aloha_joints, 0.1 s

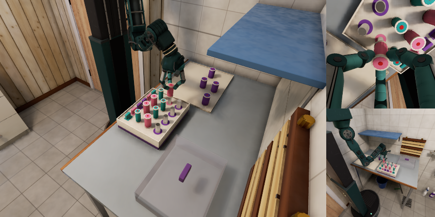R joints 30 10 116 26 -95 146, 433 -145 996, 0 0 -100, -97 -24 0, 21, tips 0 -19 151, 17 10 150, -16 9 151. Torso joints 794. Base. Camera 776 -705 1468, -41 60 -68, 81 59 4
[0.515, 0.180, 2.031, 0.455, -1.652, 2.554, 0.15, 0.000, -0.019, 0.151, 0.017, 0.010, 0.150, -0.016, 0.009, 0.151, 0.794, 0.000, 0.000, 0.000]

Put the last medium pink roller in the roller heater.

[0.527, 0.167, 2.019, 0.476, -1.628, 2.543, 0.05, 0.000, 0.002, 0.140, -0.012, -0.006, 0.132, 0.011, -0.006, 0.132, 0.794, 0.000, 0.000, 0.000]
